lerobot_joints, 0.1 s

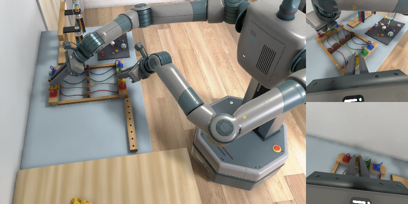R joints 77 40 -67 73 -140 64 48, 915 -397 821, 76 -18 -63, -22 -97 0, 12. L joints 76 0 -72 90 -124 63 26, 640 -284 820, 35 -66 -66, -88 -47 0, 13. Torso joints 479. Base. Camera 981 554 1723, -33 -54 -77, -86 51 1
{"right_j1.pos": 77.4, "right_j2.pos": 39.7, "right_j3.pos": -67.1, "right_j4.pos": 73.2, "right_j5.pos": -140.3, "right_j6.pos": 64.2, "right_j7.pos": 48.2, "right_grip.pos": 10, "left_j1.pos": 76.3, "left_j2.pos": 0.0, "left_j3.pos": -72.2, "left_j4.pos": 90.0, "left_j5.pos": -124.4, "left_j6.pos": 62.8, "left_j7.pos": 25.8, "left_grip.pos": 10, "t1.pos": 478.8, "forward.pos": 0.0, "left.pos": 0.0, "turn_left.pos": 0.0}

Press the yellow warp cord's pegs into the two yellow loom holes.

{"right_j1.pos": 77.0, "right_j2.pos": 39.6, "right_j3.pos": -67.2, "right_j4.pos": 72.9, "right_j5.pos": -140.2, "right_j6.pos": 63.8, "right_j7.pos": 48.2, "right_grip.pos": 0, "left_j1.pos": 75.9, "left_j2.pos": 0.0, "left_j3.pos": -72.5, "left_j4.pos": 89.6, "left_j5.pos": -124.4, "left_j6.pos": 62.5, "left_j7.pos": 25.5, "left_grip.pos": 0, "t1.pos": 478.6, "forward.pos": 0.0, "left.pos": 0.0, "turn_left.pos": 0.0}
